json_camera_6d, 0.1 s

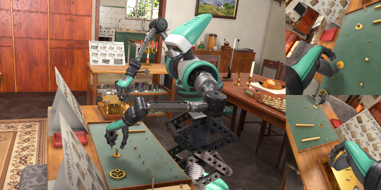R -107 25 1626, -7 96 28, -58 19 -79, 17, tips 14 29 124, 24 61 126, 6 61 125, -10 43 56, -22 41 51. L -108 210 1178, -7 96 28, 88 19 -43, 30, tips 15 -24 124, 24 -69 125, 6 -69 125, -10 -40 66, -22 -39 60. Base. Camera 595, 8 -96 -27
{"right": {"position": [-0.107, 0.025, 1.626], "rotation": [0.812, 0.217, -0.541, -0.579, 0.187, -0.794], "gripper": 0.017, "thumb": [0.014, 0.029, 0.124], "index": [0.024, 0.061, 0.126], "middle": [0.006, 0.061, 0.125], "ring": [-0.010, 0.043, 0.056], "little": [-0.022, 0.041, 0.051]}, "left": {"position": [-0.108, 0.210, 1.178], "rotation": [0.466, -0.212, 0.859, 0.882, 0.192, -0.431], "gripper": 0.030, "thumb": [0.015, -0.024, 0.124], "index": [0.024, -0.069, 0.125], "middle": [0.006, -0.069, 0.125], "ring": [-0.010, -0.040, 0.066], "little": [-0.022, -0.039, 0.060]}, "base": [0.000, 0.000, 0.000]}

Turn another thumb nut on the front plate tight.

{"right": {"position": [-0.105, 0.025, 1.627], "rotation": [0.706, 0.247, -0.664, -0.705, 0.156, -0.691], "gripper": 0.002, "thumb": [0.020, 0.046, 0.119], "index": [0.022, 0.050, 0.123], "middle": [0.005, 0.054, 0.123], "ring": [-0.010, 0.044, 0.056], "little": [-0.021, 0.041, 0.052]}, "left": {"position": [-0.108, 0.210, 1.178], "rotation": [0.466, -0.212, 0.859, 0.882, 0.193, -0.431], "gripper": 0.030, "thumb": [0.015, -0.025, 0.124], "index": [0.023, -0.069, 0.126], "middle": [0.006, -0.068, 0.125], "ring": [-0.010, -0.040, 0.066], "little": [-0.022, -0.039, 0.060]}, "base": [0.000, 0.000, 0.000]}
